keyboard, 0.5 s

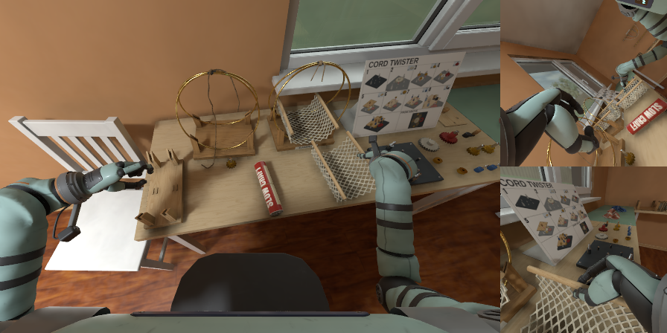R 398 500 372, -25 74 63, 96 12 24, 0, tips 12 32 104, 18 42 105, 1 44 105. L -234 359 204, 59 70 40, -64 71 -29, 15, tips 14 -20 91, 14 -59 92, 5 -36 62. Base. Head 0 50. Camera 1358, 0 84 54, 100 0 0

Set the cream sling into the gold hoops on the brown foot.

R> a34 r46 s25 k1 e2 j6 thumb -1 1 0 middle 0 0 -1 L> x1
